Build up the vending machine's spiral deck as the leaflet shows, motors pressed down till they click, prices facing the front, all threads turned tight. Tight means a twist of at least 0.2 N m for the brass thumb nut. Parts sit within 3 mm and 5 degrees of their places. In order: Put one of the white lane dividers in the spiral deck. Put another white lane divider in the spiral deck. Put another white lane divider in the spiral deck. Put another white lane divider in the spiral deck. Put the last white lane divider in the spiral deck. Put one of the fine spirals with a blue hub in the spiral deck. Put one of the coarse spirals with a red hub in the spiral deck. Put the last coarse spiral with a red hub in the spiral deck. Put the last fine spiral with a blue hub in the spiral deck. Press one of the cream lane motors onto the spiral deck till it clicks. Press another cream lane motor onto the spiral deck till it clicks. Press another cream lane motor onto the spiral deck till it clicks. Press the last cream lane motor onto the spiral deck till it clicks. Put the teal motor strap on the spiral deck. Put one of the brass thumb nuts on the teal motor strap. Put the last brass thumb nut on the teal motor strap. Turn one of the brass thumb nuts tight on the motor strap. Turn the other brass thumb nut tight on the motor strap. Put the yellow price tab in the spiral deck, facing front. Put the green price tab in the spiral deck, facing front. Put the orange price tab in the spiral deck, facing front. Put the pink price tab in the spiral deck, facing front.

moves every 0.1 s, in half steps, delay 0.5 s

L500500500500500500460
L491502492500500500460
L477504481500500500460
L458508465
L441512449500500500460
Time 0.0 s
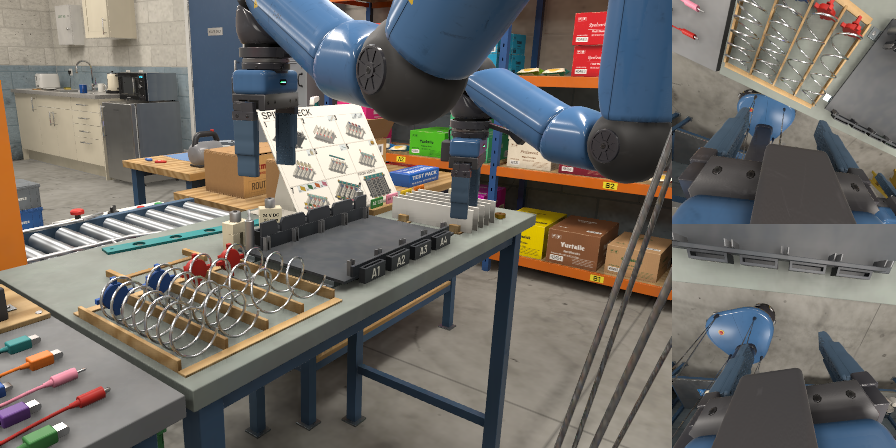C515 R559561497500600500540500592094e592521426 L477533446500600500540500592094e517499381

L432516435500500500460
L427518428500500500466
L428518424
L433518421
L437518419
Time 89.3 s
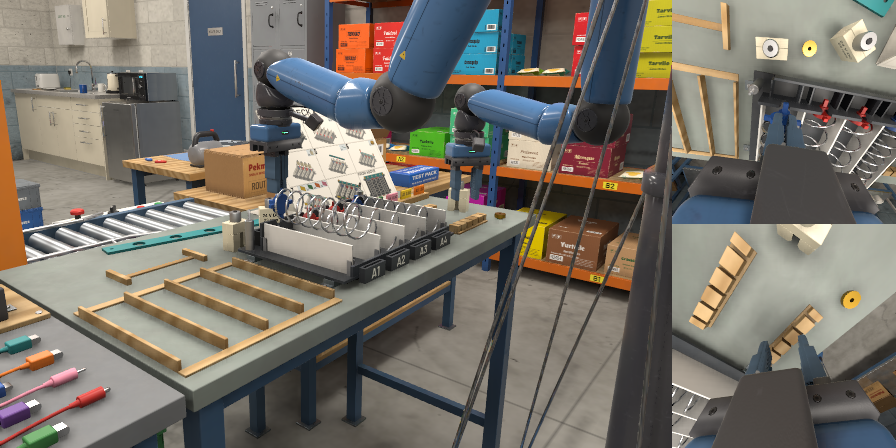C515 R580575582501600500598500520040e625521517 L472559525500600500564500577007e526510467

L502518500498500498500
L502530500
L500538500
L500540500
L502536498
L502526498
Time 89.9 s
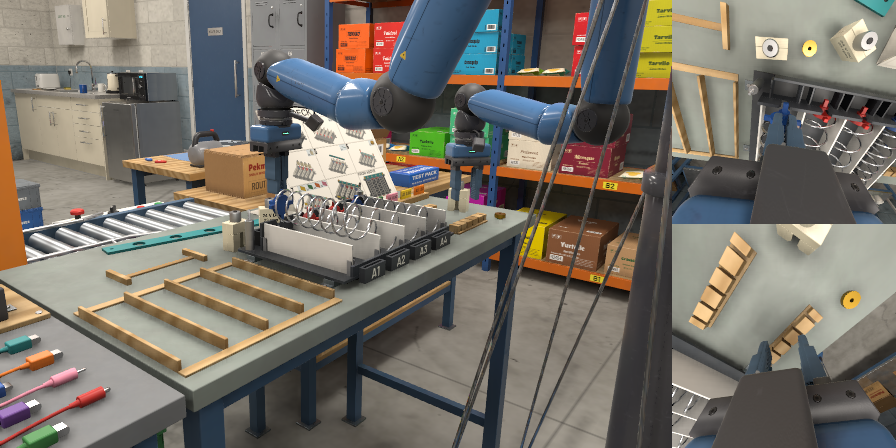C515 R580575582501600500598500520040e625521517 L472560525500600500564500577007e526510467

L502518498
hold
L500500500
hold
hold
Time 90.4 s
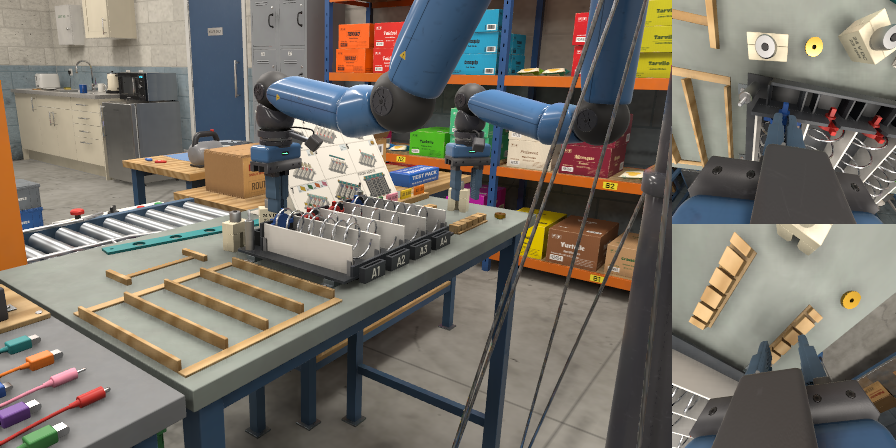C515 R580575582501600500598500520040e625521517 L473570525501600500564500577007e526510466

hold
R500498500500500500528 L500500500500502500513
hold
hold
hold
hold
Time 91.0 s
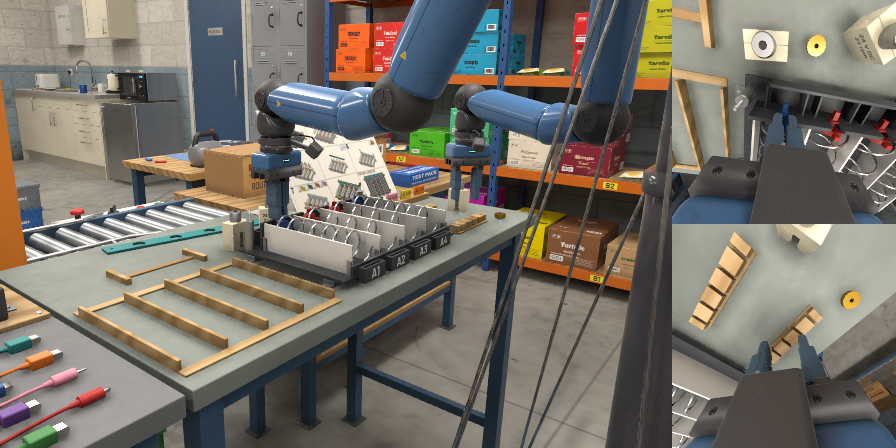C515 R580575582501600500598500520040e625521517 L473572525501600500564500577007e526510466

hold
hold
hold
R505496495500504500500 L500490498
R515490487500508500500 L500474498
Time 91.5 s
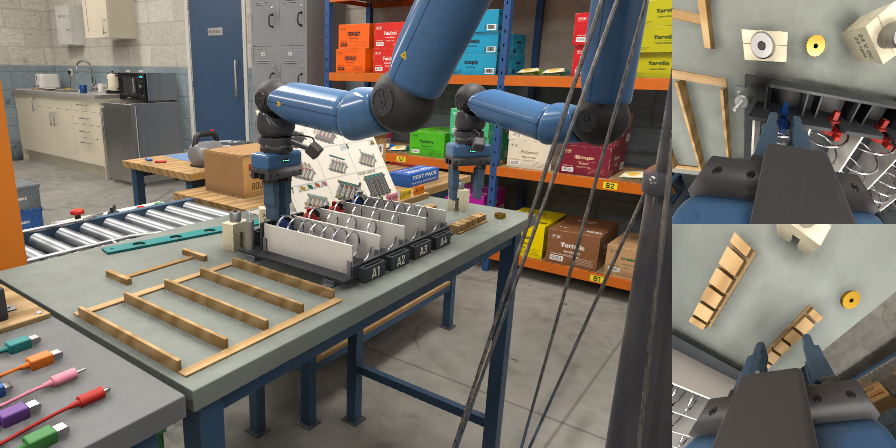C515 R580574582501600500598500520066e625521517 L473572525501600500565500576020e526510467

R528482475500516500500 L496456491500498500500
R540472464500524500500 L488442479
R549468453500528500500 L476442458500496500500
R551468449500532500500 L464454437500494500500
R549472453500530500500 L453470421500494500500
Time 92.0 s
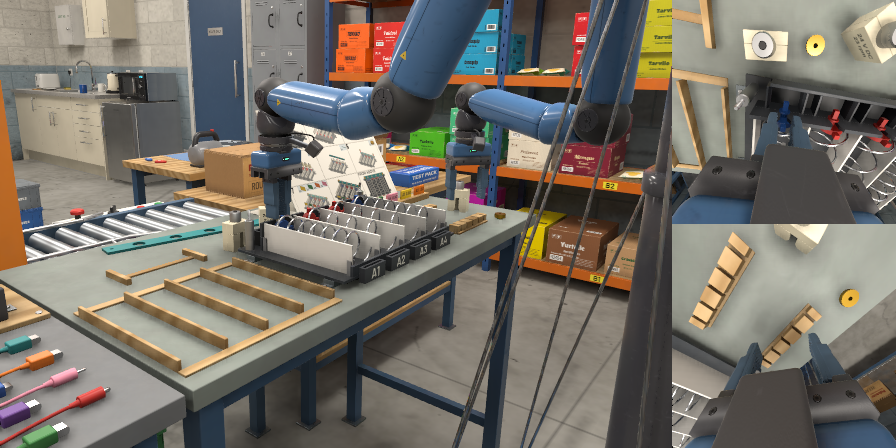C515 R581574581501600500598499517068e626521515 L473570525501600500565500576020e526510466

R538480463500524500500 L448486416500494500500
R526492475500516500500 L448500416500494500500
R513502486500510500500 L448508416498494500500
R507504495 L450512418498494500500
L451516420500494500500
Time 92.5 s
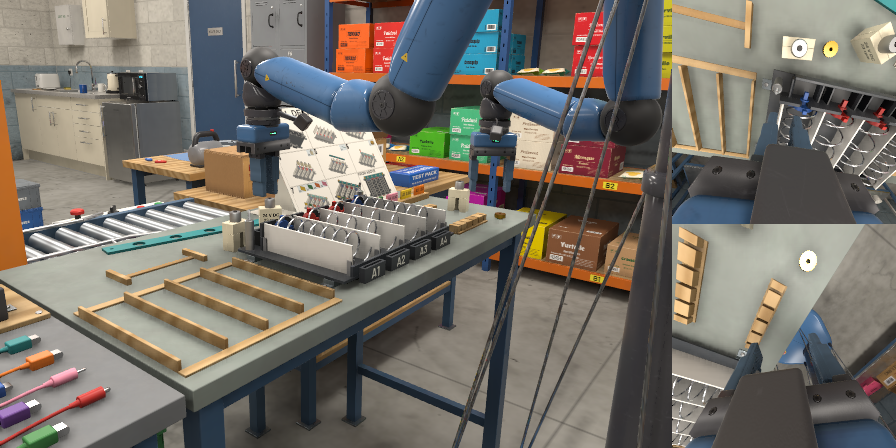C515 R594566570500600500600500491068e633519501 L465557512501600500561499579020e524511461

L456520429500494500500
L465520444
L478516461498498502500
L488514479
L496508491
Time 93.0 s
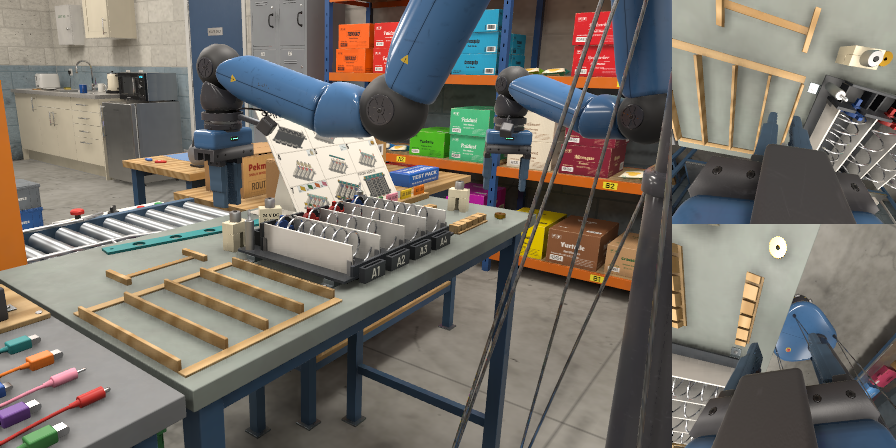C515 R598565566500600500598500483068e635517496 L451559489501600500557499582020e520512453

L498502498
hold
hold
hold
B502499500
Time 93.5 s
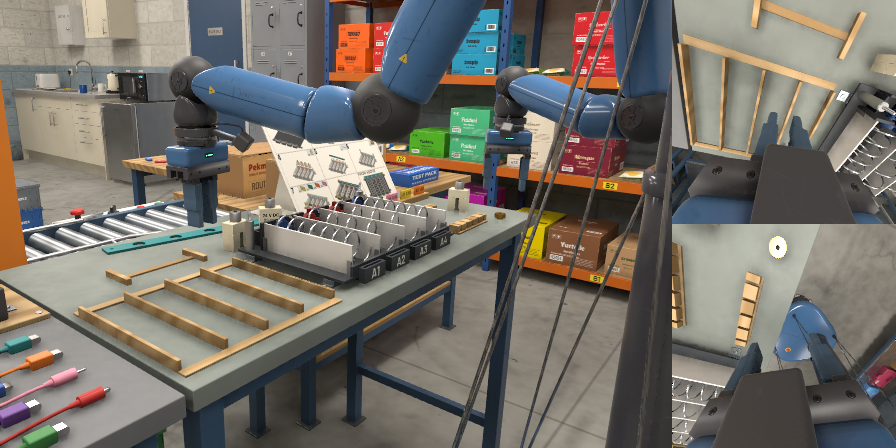C515 R598565566500600500598500483068e635517496 L445563480501600500555500583020e518512450

R500500500 B506496500
B512491500
B519486500
B525481500
B529478500
B533476500
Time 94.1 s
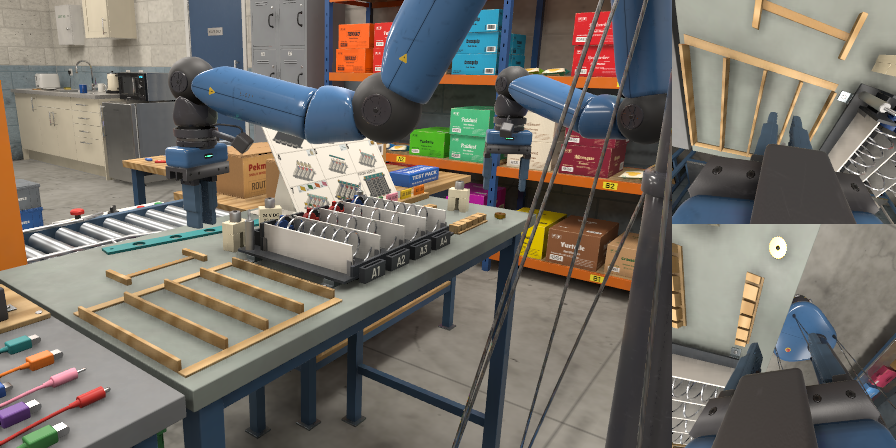C515 R597565566500600500599500483068e635517497 L445563480501600500555500583020e518512451

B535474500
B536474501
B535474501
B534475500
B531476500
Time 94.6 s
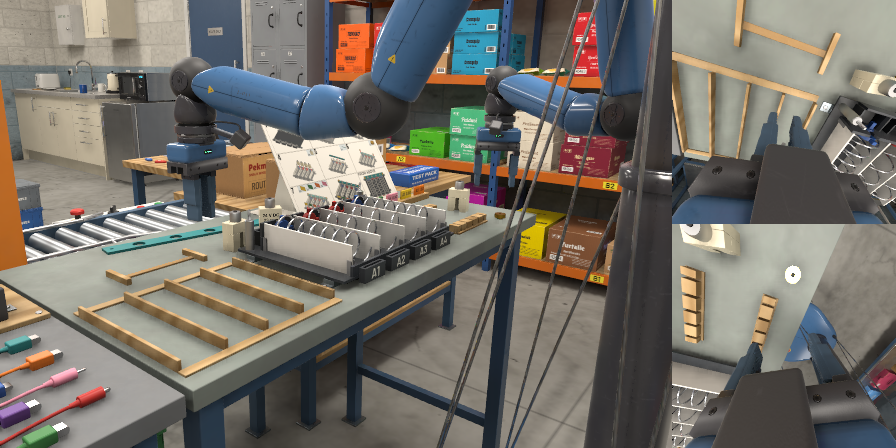C515 R594565582500600500599500483068e631517514 L441563495501600500555500583020e514512468

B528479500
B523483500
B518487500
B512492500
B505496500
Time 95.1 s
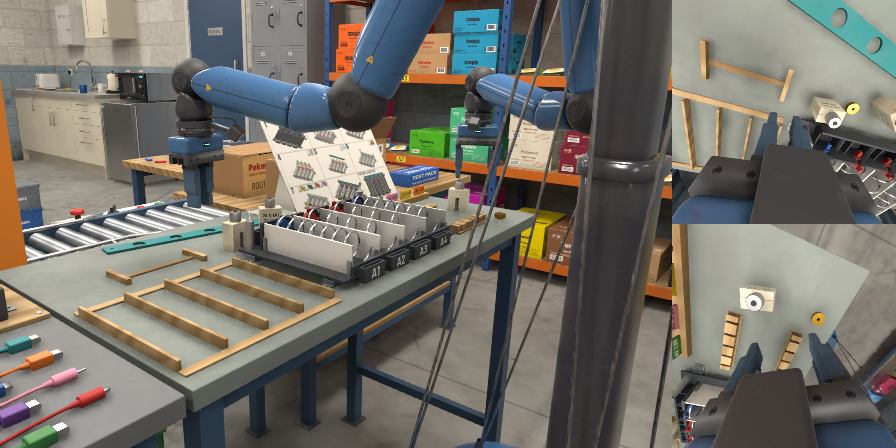C515 R588565605500600500599500483068e626517537 L435563519501600500555500584020e508512491

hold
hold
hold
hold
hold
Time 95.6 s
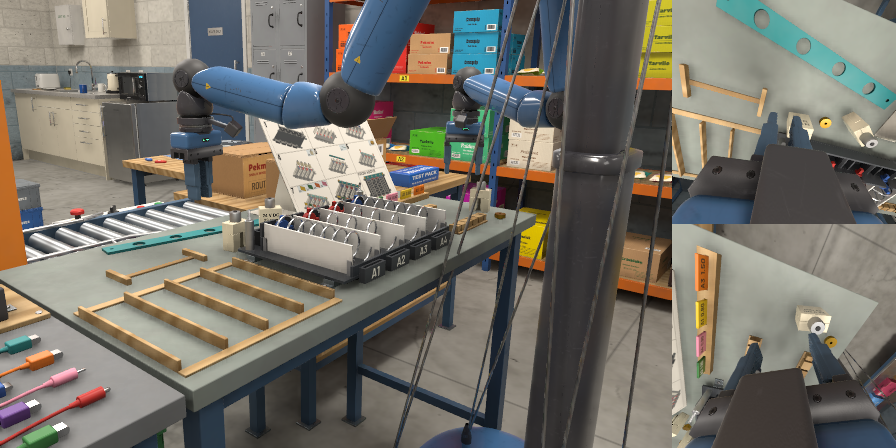C515 R585565618500600499599500483068e623517548 L432563532501600499555500584020e506512501

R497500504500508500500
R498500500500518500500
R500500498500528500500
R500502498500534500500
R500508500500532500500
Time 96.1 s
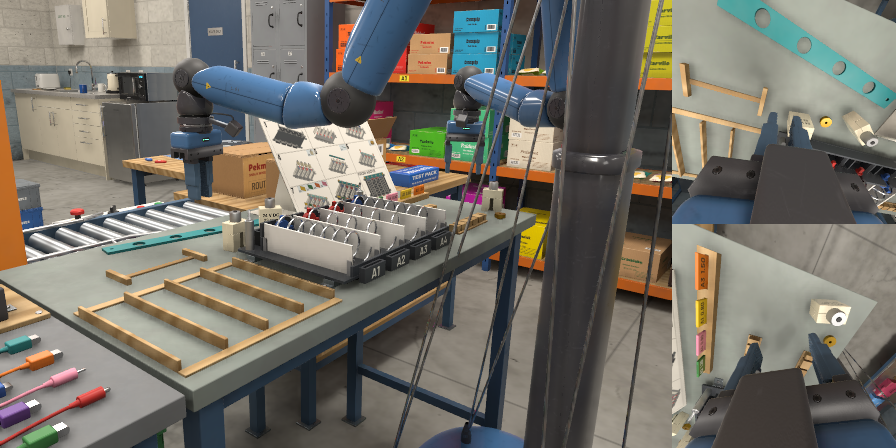C515 R585565617500600500599500483068e623517548 L433563530501600500555500584020e506512501

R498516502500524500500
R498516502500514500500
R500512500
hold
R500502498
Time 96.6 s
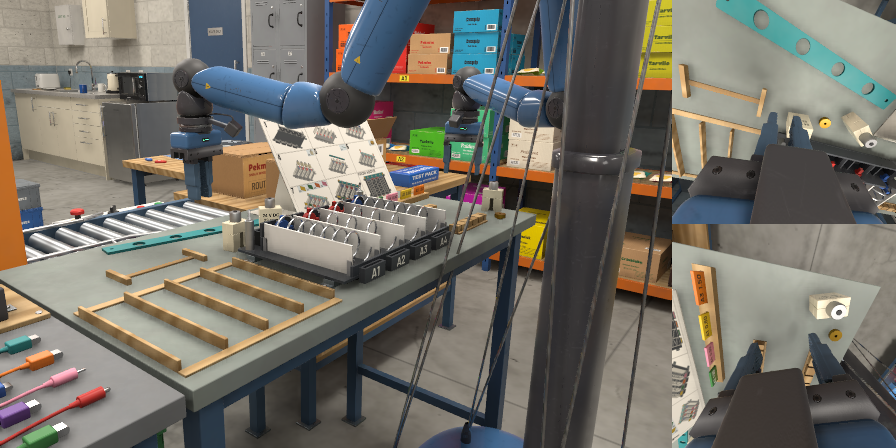C515 R585566617500600500592500461068e623517548 L433563531501600500555500584020e506512501

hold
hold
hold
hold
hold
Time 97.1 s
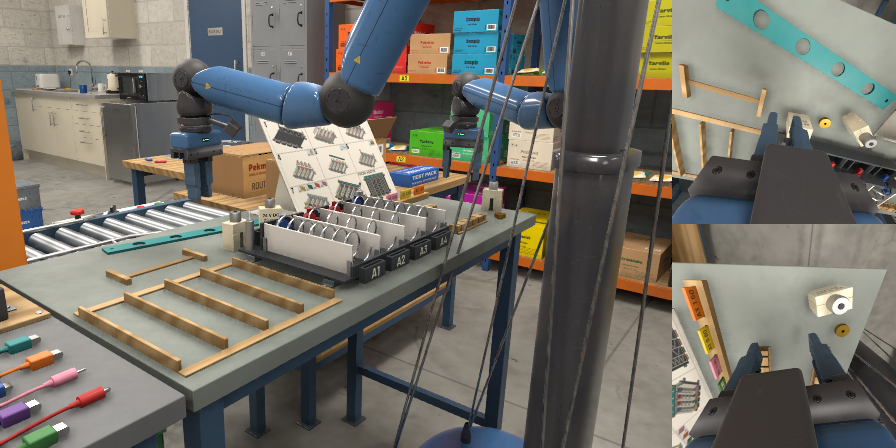C515 R585569617500600500588500453068e623517548 L433563531501600500555500584020e506512501

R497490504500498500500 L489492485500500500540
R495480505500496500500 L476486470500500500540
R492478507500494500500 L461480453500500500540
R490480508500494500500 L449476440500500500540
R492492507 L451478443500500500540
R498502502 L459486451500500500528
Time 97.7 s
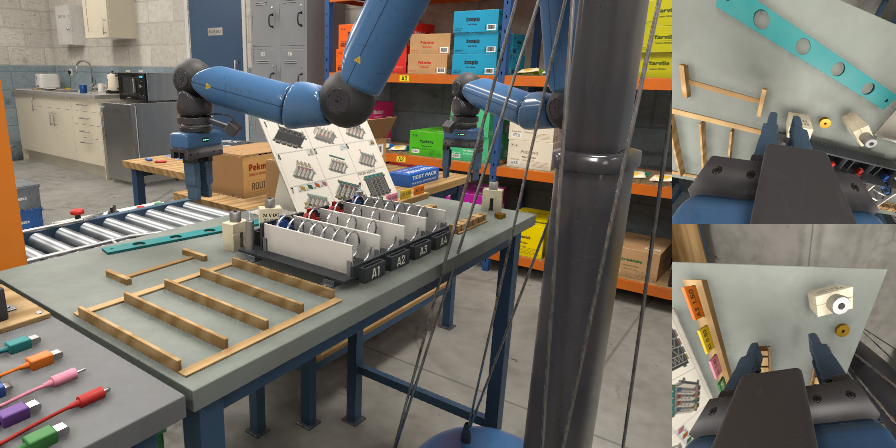C515 R584569617500600500589500454068e623517548 L432563531501600500555500584020e505511501

R500504500 L474496468
L487502483
hold
L500500500
R500500500
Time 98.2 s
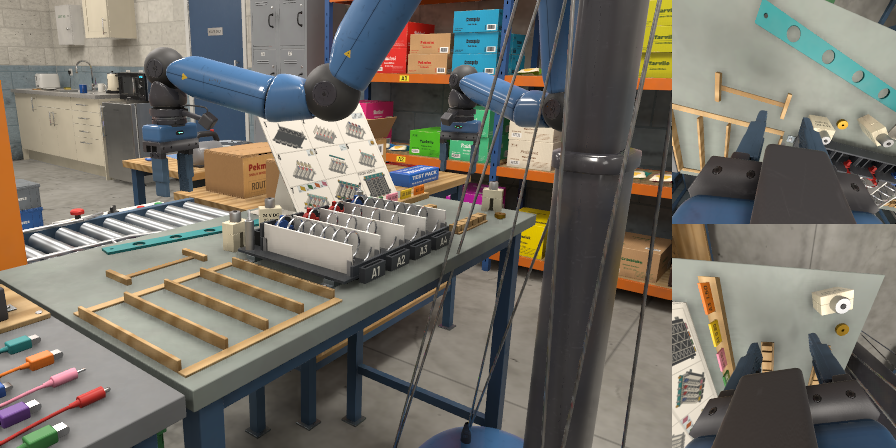C515 R583565619500600500590500457068e622518551 L421558517501600500555499584060e497508497

hold
hold
hold
hold
hold
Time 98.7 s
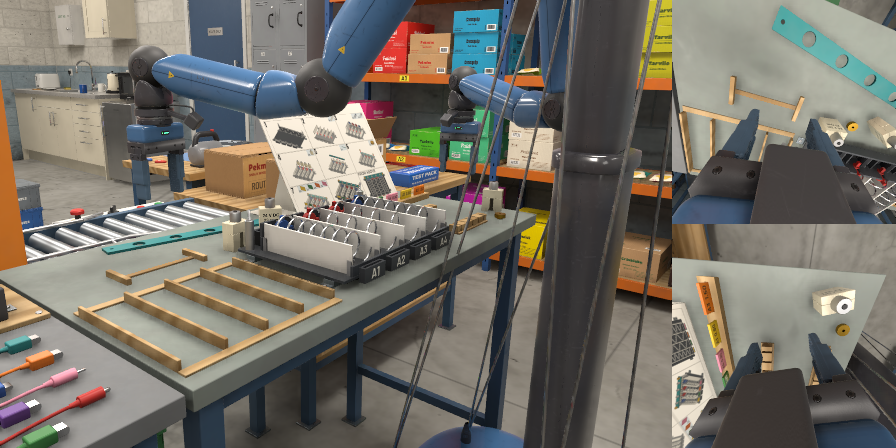C515 R583565619500600500590500457068e622518551 L418558514501600500555500584068e495507497

R500500498 L500500498
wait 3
B496499495
B488493481
B478487465
B473485458
B477487465
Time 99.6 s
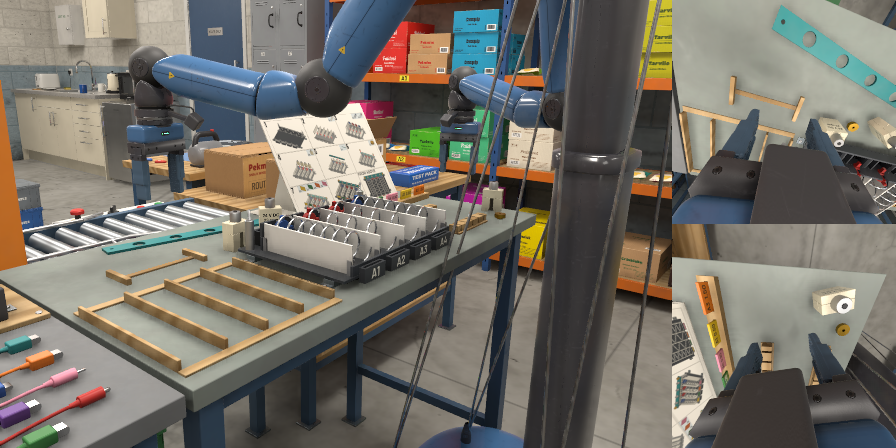C515 R582565619500600500590500457068e622518550 L418558513501600500555500584068e495507497

B488493481
hold
R482498500
hold
hold
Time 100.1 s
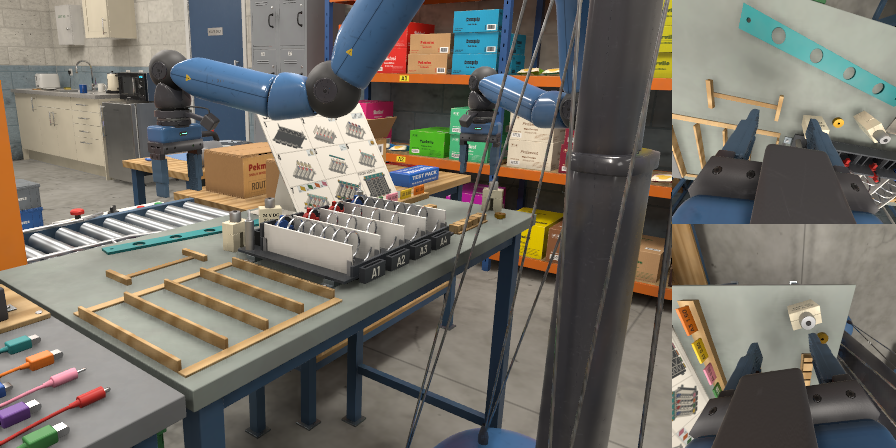C515 R603565617500600500585500448068e638518544 L429558529501600500563500577068e506507505

hold
hold
hold
hold
hold
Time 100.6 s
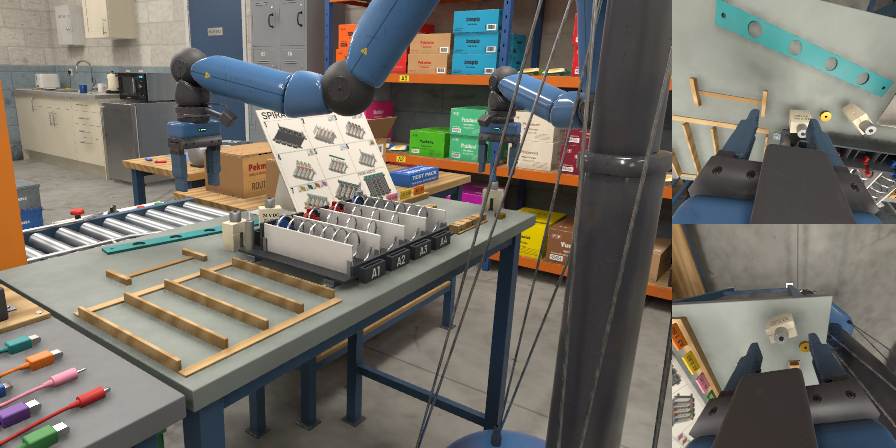C515 R605565616500600500584500447068e638518544 L430560532502600500565499576068e506507506

R492500500500492498500
R498500502500482500500
R502508500500476500500
R504516501500476500500
R504518501500486500500
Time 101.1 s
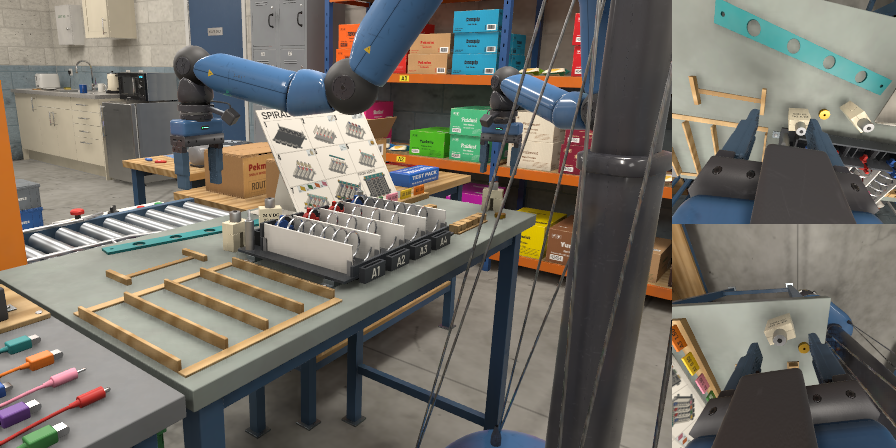C515 R608565616499600500584500446068e639518544 L433558532500600500565500576068e506507506

R500514500
hold
R498502500
hold
hold
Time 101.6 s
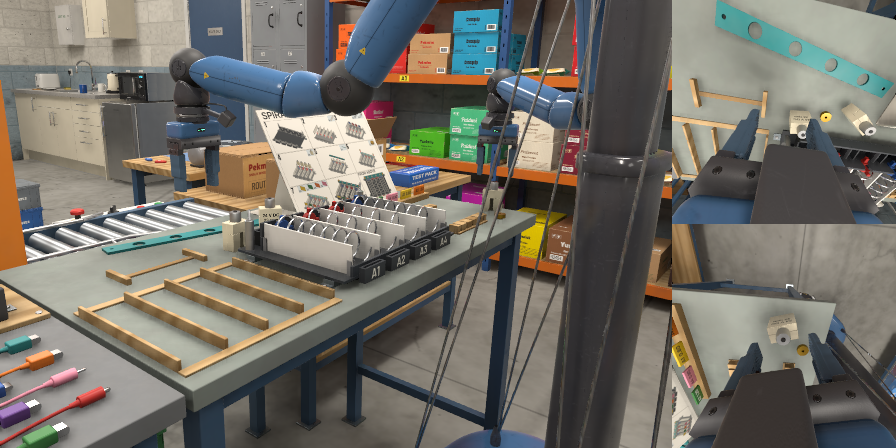C515 R607567617500600500592500462068e639518544 L432558532501600500565500576068e506507506

hold
hold
hold
hold
hold
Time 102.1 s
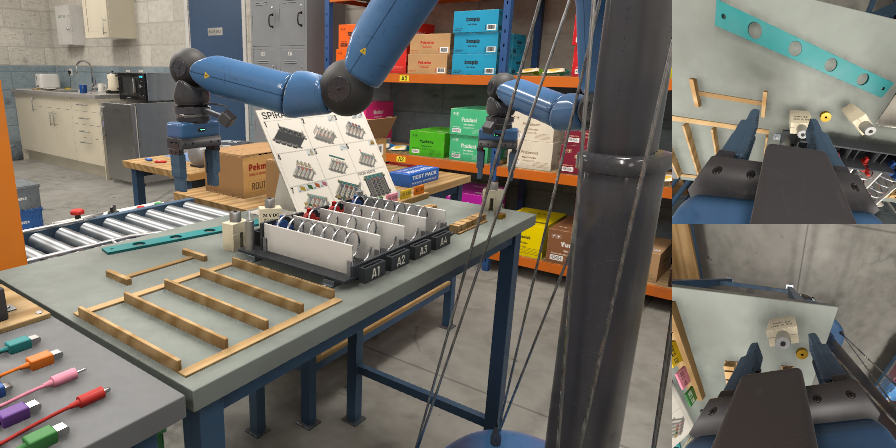C515 R607569617500600500592500462068e639518544 L431558532501600500565500576068e506507506

hold
hold
R502498502
hold
hold
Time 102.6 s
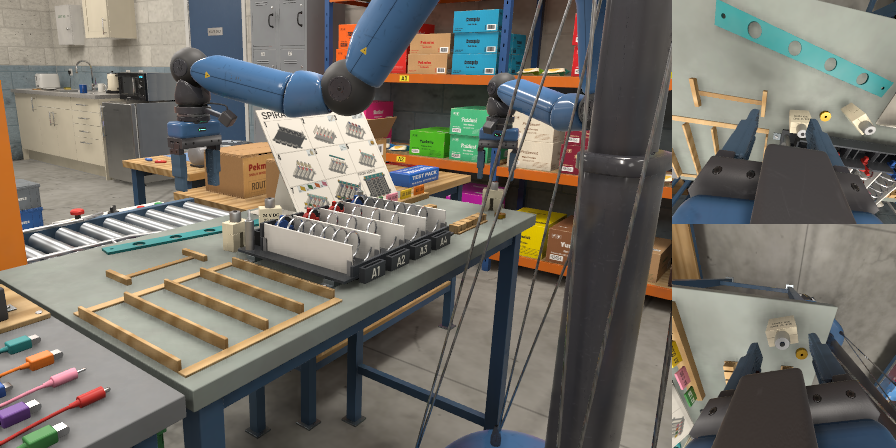C515 R607569617500600500592500462068e639518544 L431558532501600500565500576068e506507506

R500500500500498500500
hold
R500506500
R500516500500502500500
R500526500
R498534500500502500500
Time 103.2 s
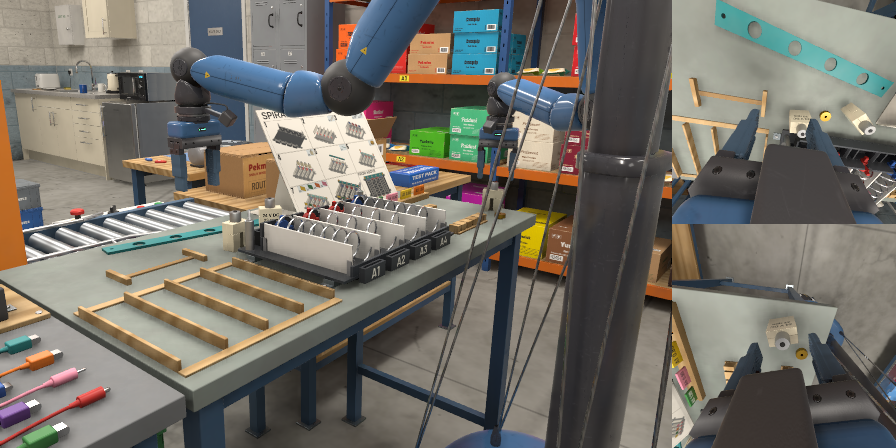C515 R607569617500600500592500462068e638518544 L432558532501600500565500576068e506507506

R498538500
R498538502500502500500
R498530502
R498520500
R500510500
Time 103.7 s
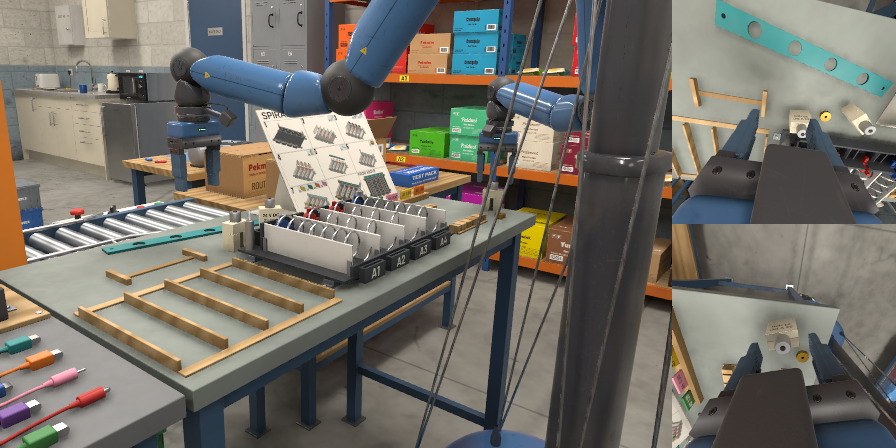C515 R607573617500600500592500462068e639518544 L432558532501600500565500576068e506507506

hold
hold
hold
R500500500500500500460
R500500500500500500460
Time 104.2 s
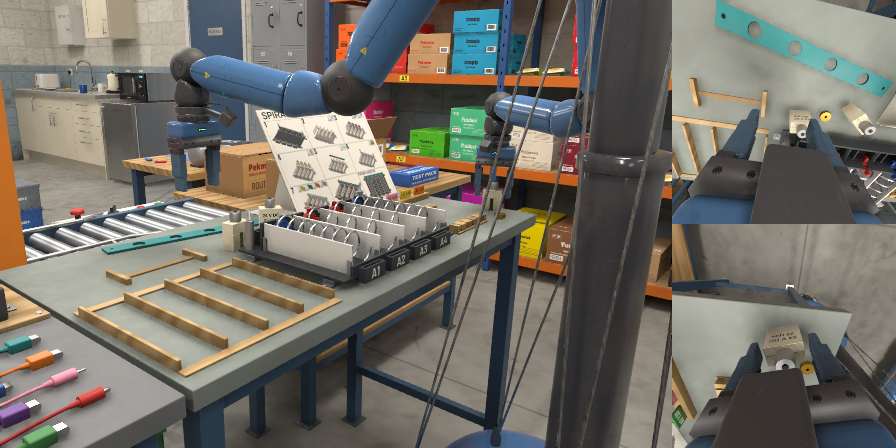C515 R607581617500600500592499461068e639518544 L432558532501600500565500576068e506507506

R500500500500500500460
hold
R500500500500500500460
R500500500500500500490
R500490500500500500490
R500472500500500500490
R500454498
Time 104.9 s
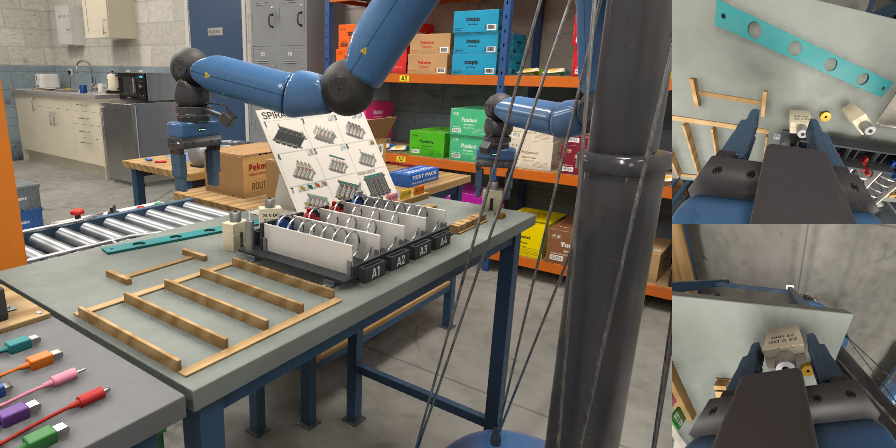C515 R607582617500600500592500461050e638518544 L432558532501600500565500576068e506507506

R498442498
R484442490500494500500
R459450479500486500500
R435458468498480500500
R418466460498474500500
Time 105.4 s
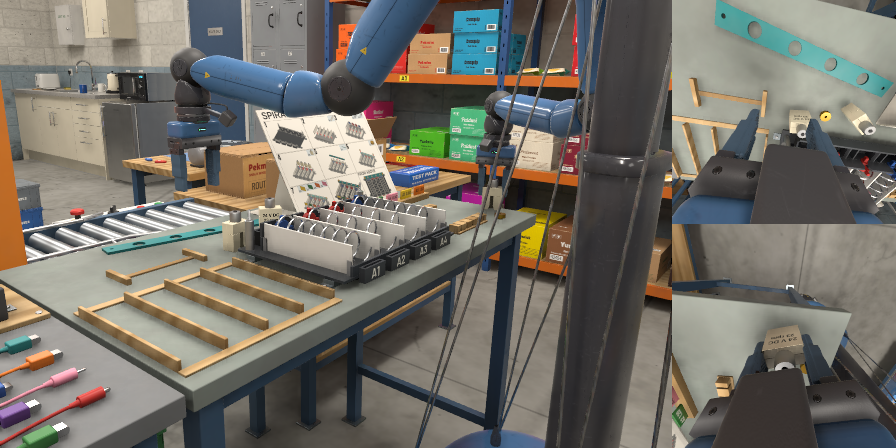C515 R607578617500600500592500461049e639518544 L432558532501600500565500576068e506507506

R411472455500470502500
R410476452500470502500
R407480454500470502500
R406484452498468502500
R406486452498468502500
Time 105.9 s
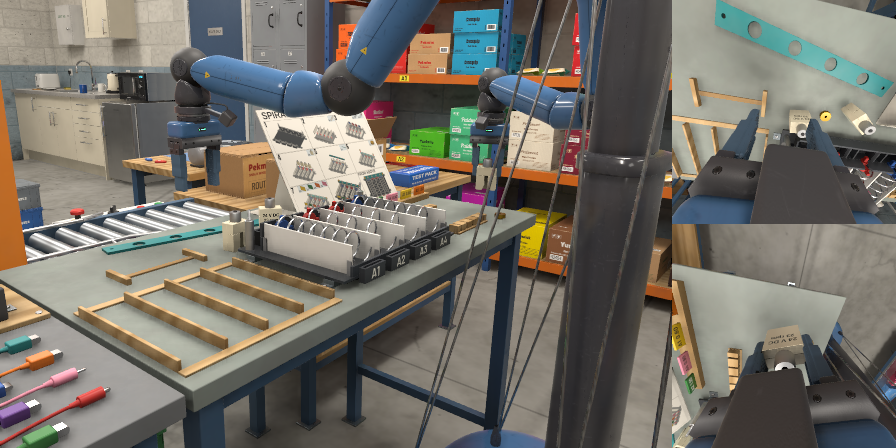C515 R596564612501600500596499472049e642519549 L432558532501600500565500576068e506507506

R406486454498470500500
R406488454500470500500
R406490452500468502500
R404490451498468502500
R406492452498470500500
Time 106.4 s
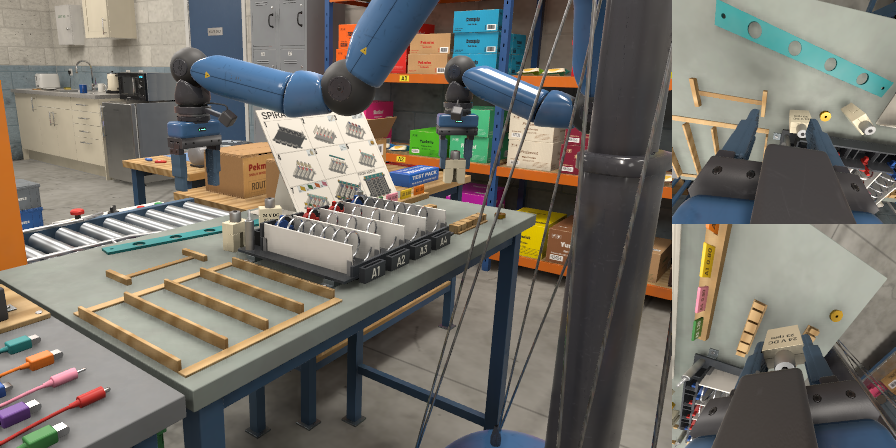C515 R571558599501600500600499501049e636520560 L432558532501600500565500576068e506507506

R406492454500470500500
R406494454500468502500
R404496451500468502500
R406496452500470502500
R407496454500470502500
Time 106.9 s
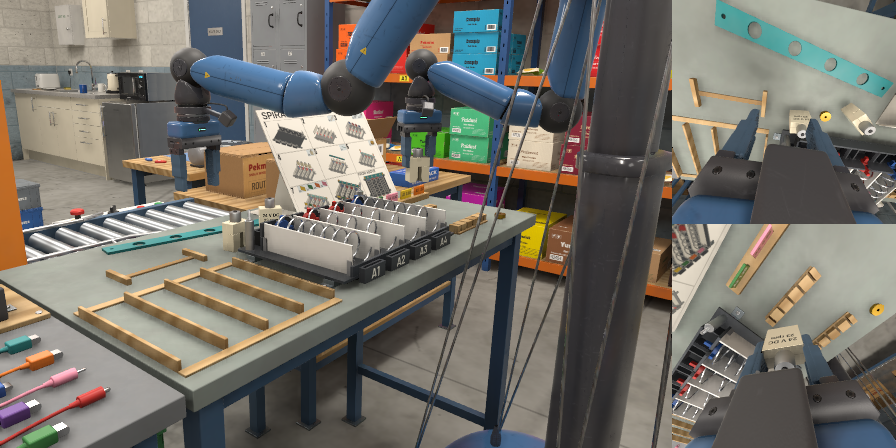C515 R546555586501600500596499529049e617520567 L432558532501600500565500576068e506507506

R407500454500468502500
R407504454500470502500
R411506455500472500500
R426510462500476500500
R447516472498482502500
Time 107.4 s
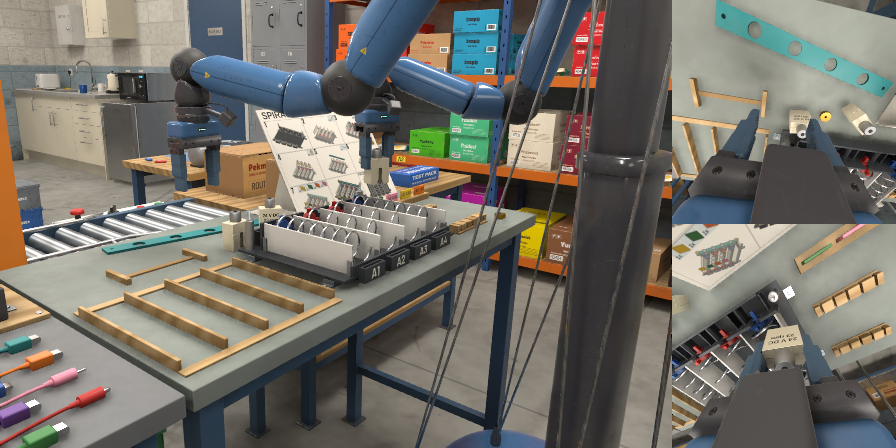C515 R520554573501600500583499556049e595514566 L431558532501600500565500576068e506507506

R468528485498488502500
R489540496
R500540502
R502530502
R500516500
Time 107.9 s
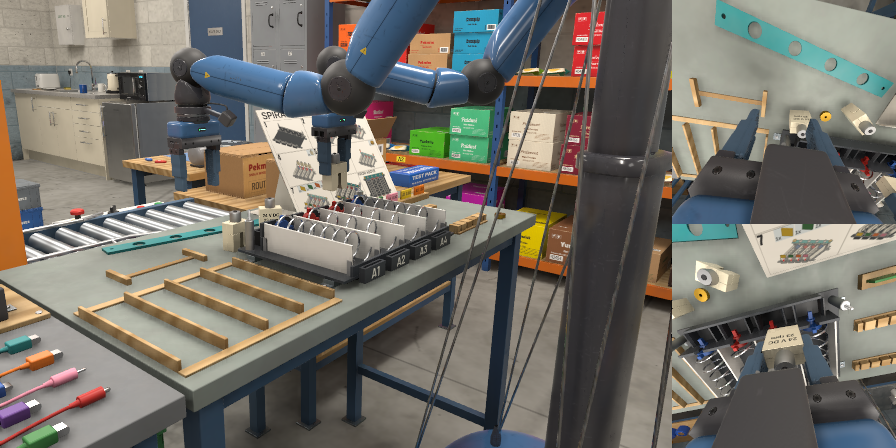C515 R498557561501600501566499575049e576503562 L431558532501600500565500576068e506507506

R500506500
hold
hold
hold
hold
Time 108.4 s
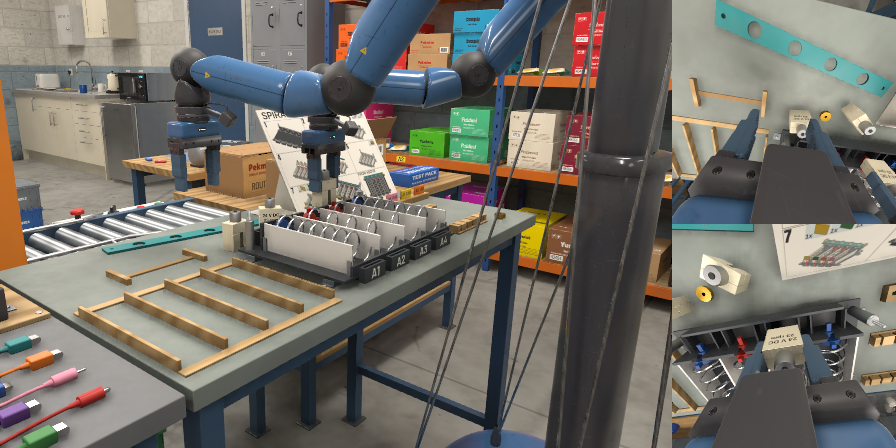C515 R495566560501600500564500577049e574502562 L432558532501600500565500576068e506507506

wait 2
R498508500
R496516499502502502500
R496520499
R500522500
R500518500
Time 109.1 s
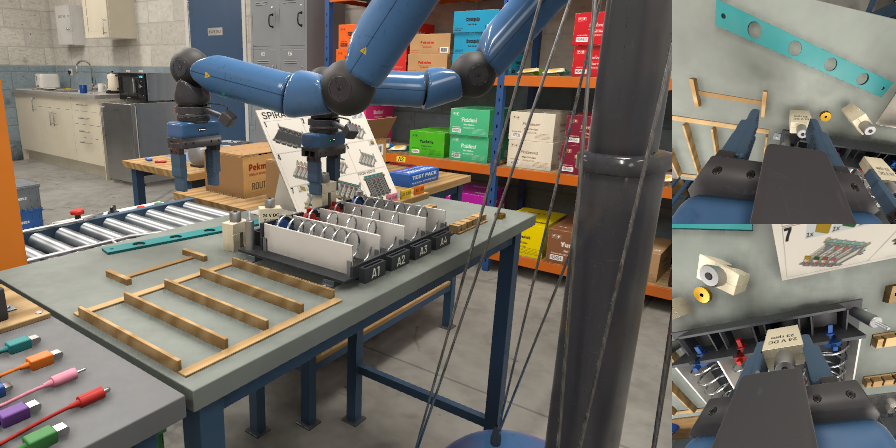C515 R495566560501600500564500577049e574502562 L432558532501600500565500576068e506507506

R500514500
hold
hold
hold
R500506500
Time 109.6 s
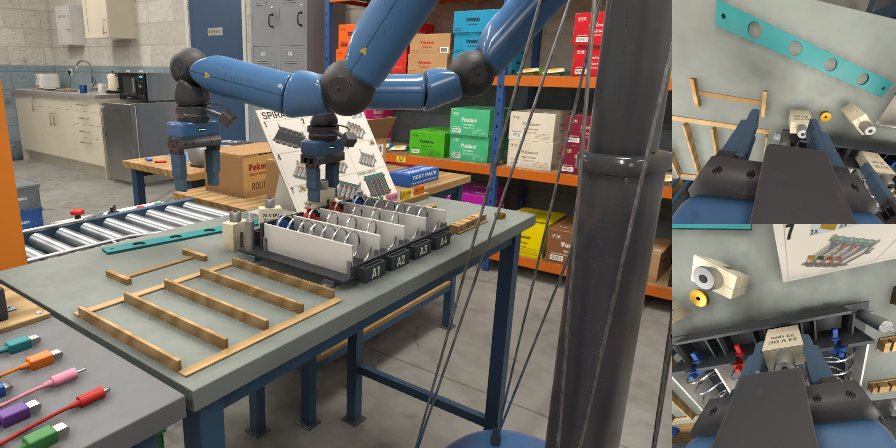C515 R494571560500600500564500577049e574501562 L431558532501600500565500576068e506507506

R500512500
R500516500
R500516500
R500518500
R502520500
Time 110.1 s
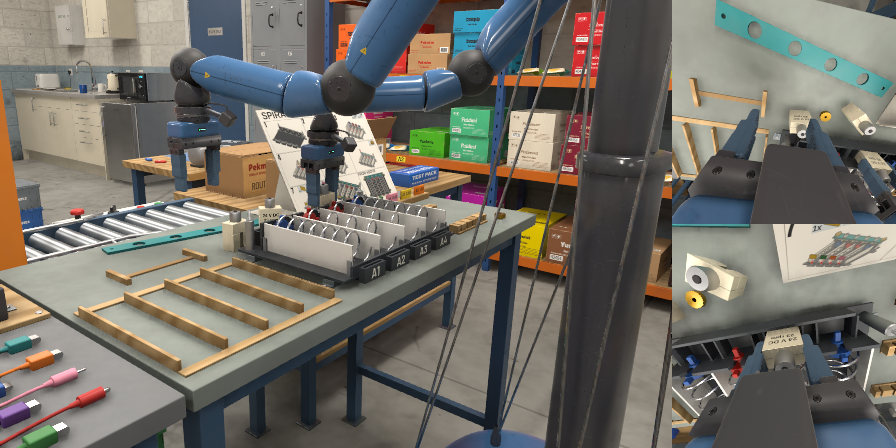C515 R494573560500600501564500577049e573501562 L432558532501600500565500576068e506507506

R502522498
R502528498
hold
hold
R502520498
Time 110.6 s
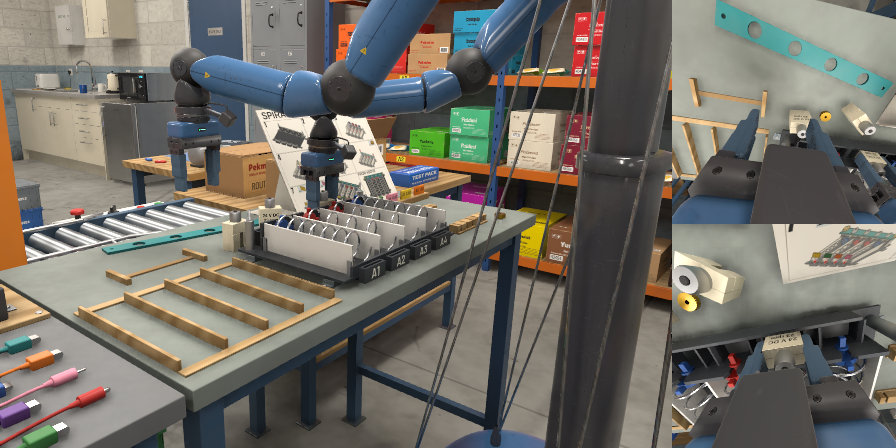C515 R494577561500600500564500577050e572499562 L432558532501600500565500576068e506507506

R502512498
R502504498
R502498498
R502496498
R500494498
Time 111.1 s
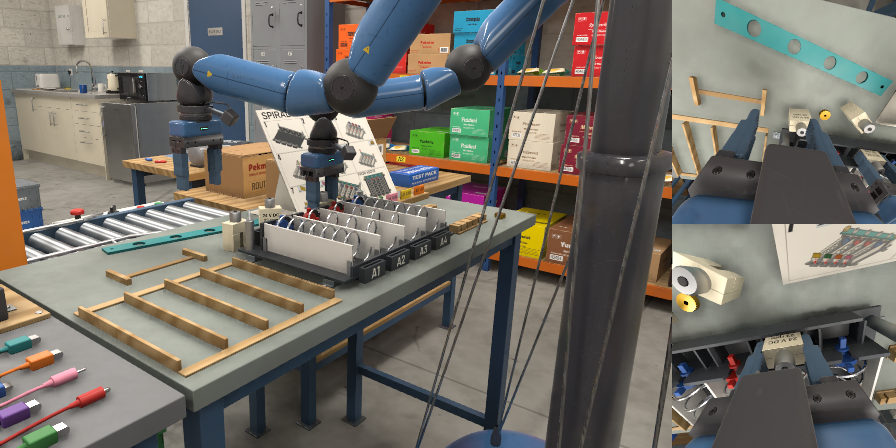C515 R494577561500600500564500577049e571499562 L432558532501600500565500576068e506507506

hold
hold
hold
hold
hold
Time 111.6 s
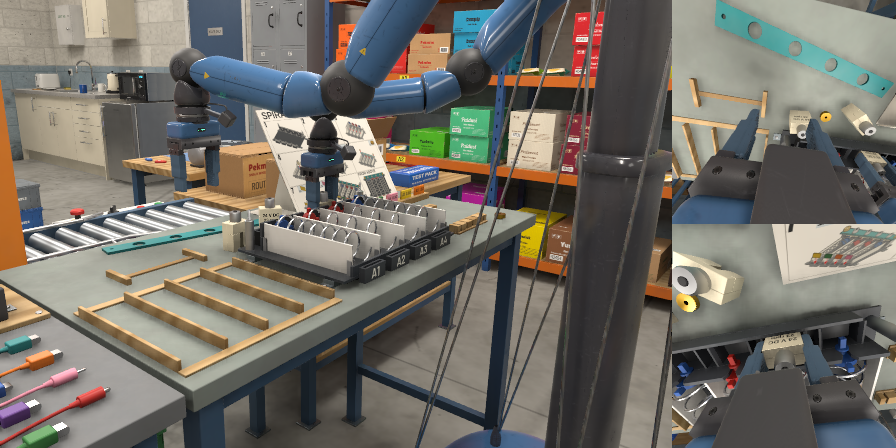C515 R494577561500600500564500577049e572500562 L431558532501600500565500576068e506507506

R502494498500500500518
hold
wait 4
R500492500
R500474500
R504452503500498500500
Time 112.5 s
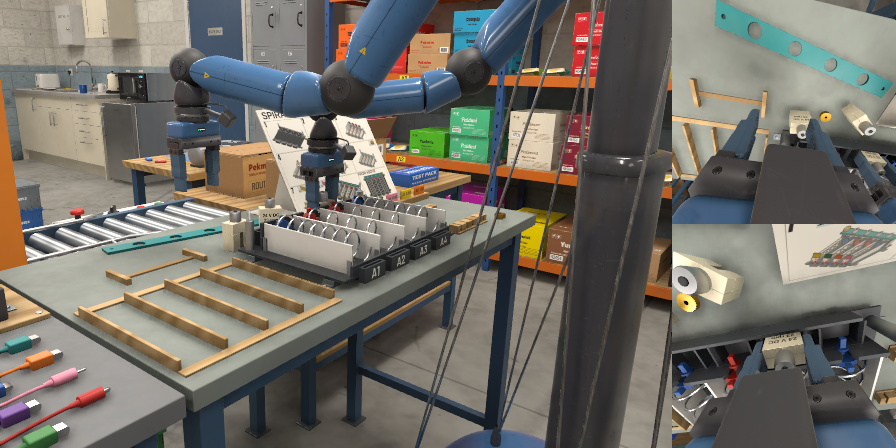C515 R494576560500600500564500577067e572500562 L431558532501600500565500576068e506507506

R509432508500496500500
R520426521500488500500
R535432540500476498500
R549450557500466498500
R559470570500460500500
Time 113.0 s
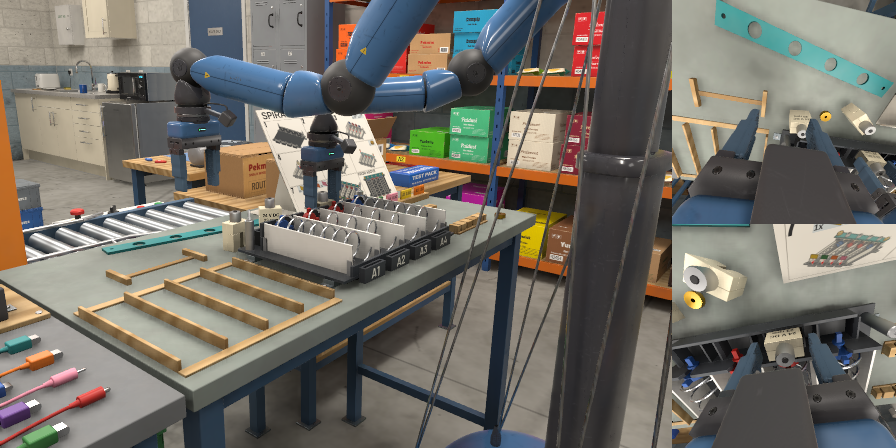C515 R494570561500600500564500577067e574501562 L431558532501600500565500576068e506507506

R566488577500456498500
R568500578500454498500
R568510576500454498500
R568518576500454498500
R566522575500456500500
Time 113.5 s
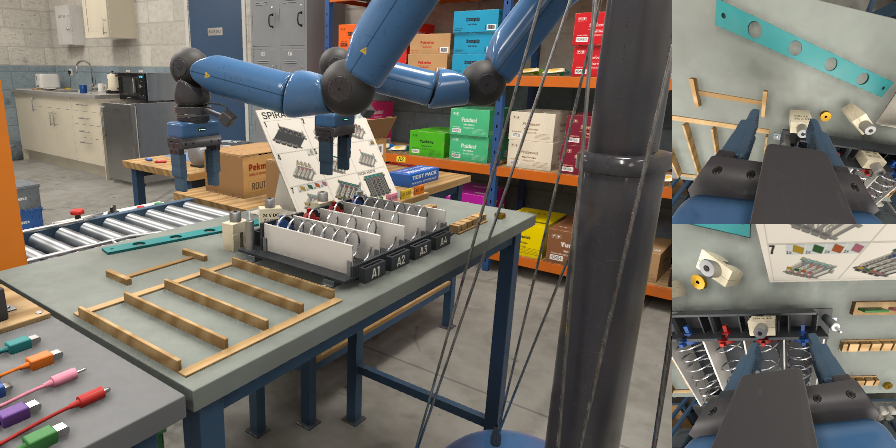C515 R504555572499600500543500590067e584508567 L432558532501600500565500576068e506507506

R564526575502456500500
R564530573502456500500
R563532570500458498500
R555532561500462498500
R543528548502470500500
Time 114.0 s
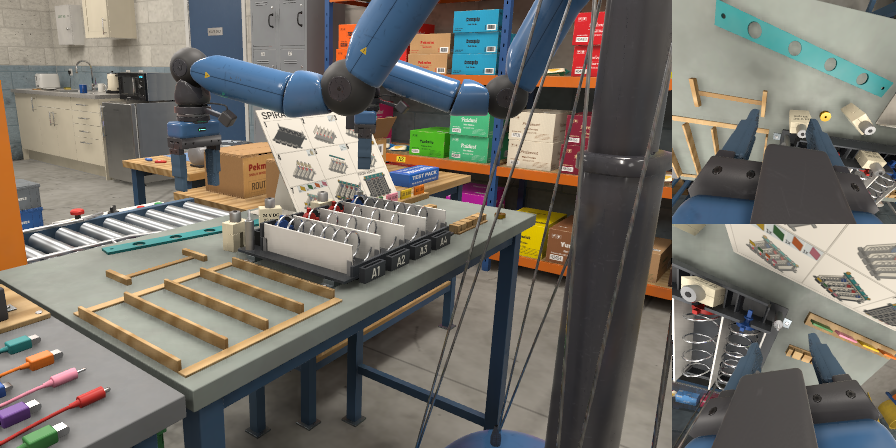C515 R523558593500600500502500600067e598515572 L432558532501600500565500576068e506507506

R528524532502480500500
R514516519500488500500
R509510508
hold
R500500500
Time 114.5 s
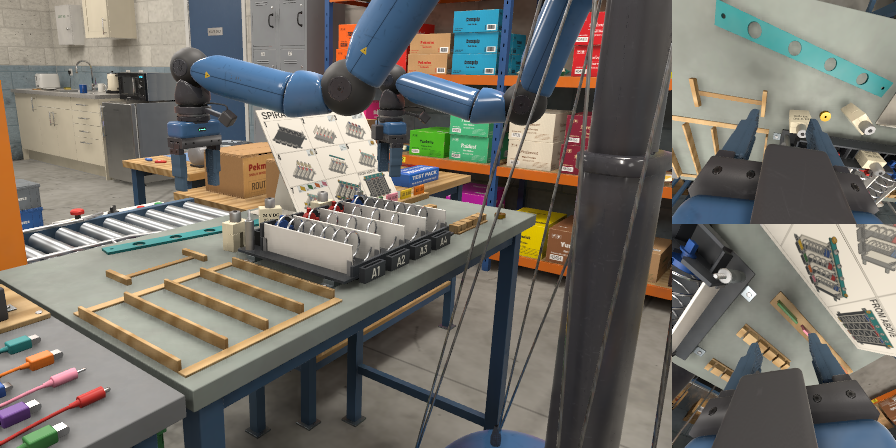C515 R538566611499600500466500594067e609518574 L432558532501600500565500576068e506507506

hold
hold
hold
B502501503
B508505513
B516510526
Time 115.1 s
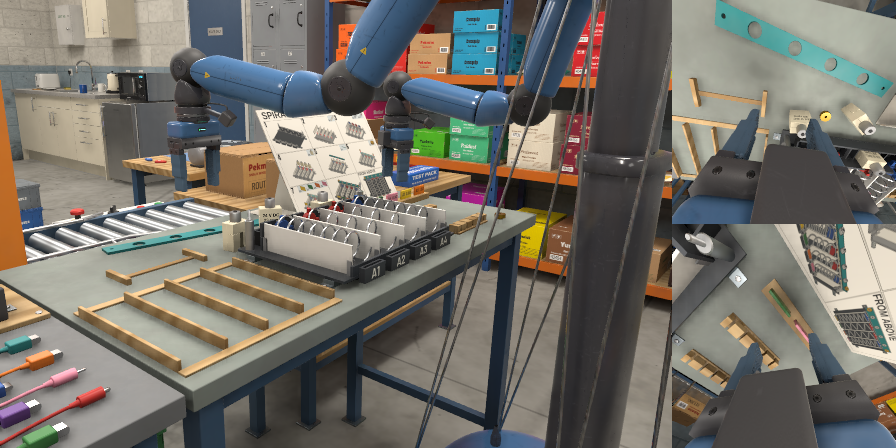C515 R540569613499600500461500592067e610518575 L432558532501600500565500576068e506507506

B521514535
B522514535
B518511528
B510506516
R510496500
hold
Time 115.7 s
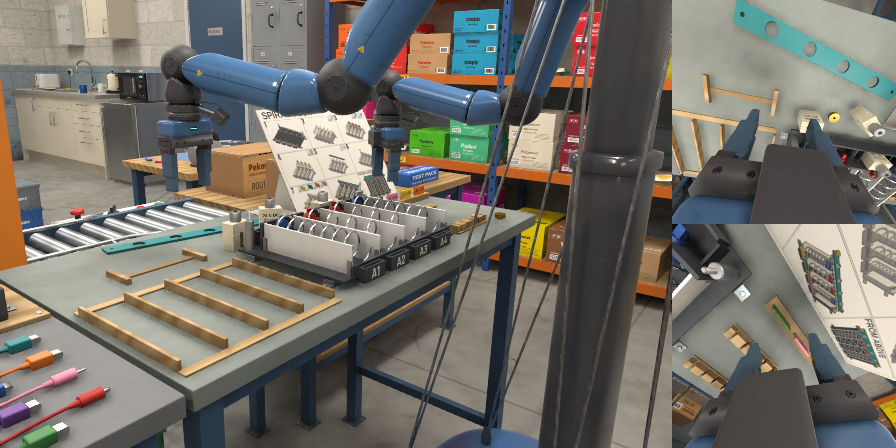C515 R528568610499600500455500589067e599518577 L425557522500600500559500581068e500507501

hold
hold
hold
hold
hold
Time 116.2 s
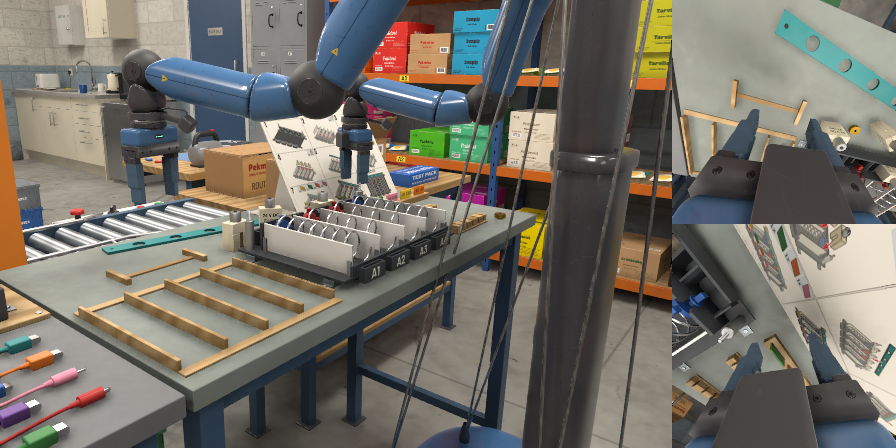C515 R515569607500600500450500587067e590518578 L417559513501600500555499584068e495507496

hold
hold
R508496500
R518492504
R531488509500498502500
